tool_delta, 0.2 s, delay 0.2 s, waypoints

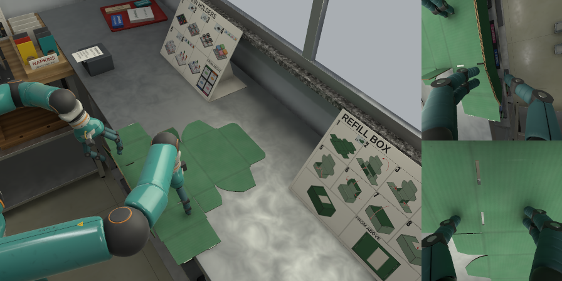R -107 929 667, 6 100 5, -54 -1 84, 112, tips 0 -65 146, 12 64 147, -12 64 147. L -329 885 802, 39 92 -1, -88 37 -31, 43, tips 0 31 145, 12 -29 146, -12 -29 146. Base. Camera 948, 0 72 70, 100 0 0

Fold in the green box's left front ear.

R502498518501500500499t500502501i500505499m500500500 L482503500510495516502t500501500i500498500m500499500 B500500500
